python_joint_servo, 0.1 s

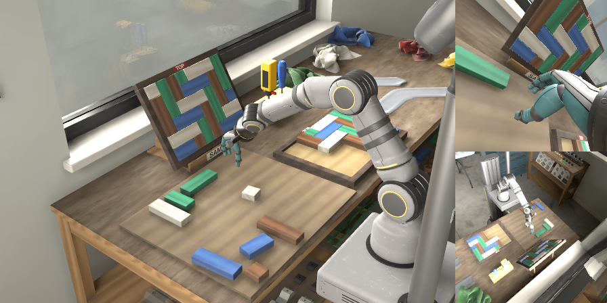R joints 6 30 6 94 -43 23 54, 607 -39 81, 4 -3 -100, 93 -35 4, 52, tips 13 7 104, 18 72 106, 3 72 105. Torso joints 482. Base. Camera -294 1040 959, 55 -65 -52, -78 -63 -3
arm.servo_j([0.112, 0.531, 0.113, 1.644, -0.753, 0.403, 0.941])
arm.gripper.move(0.052)
arm.move_thumb(0.013, 0.007, 0.104)
arm.move_index(0.018, 0.072, 0.106)
arm.move_middle(0.003, 0.072, 0.105)
torso.move(0.482)
base.move(0.000, 0.000, 0.000)

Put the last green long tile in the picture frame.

arm.servo_j([0.194, 0.668, 0.324, 1.449, -0.656, 0.455, 0.630])
arm.move_thumb(0.013, 0.007, 0.105)
arm.move_middle(0.003, 0.071, 0.105)
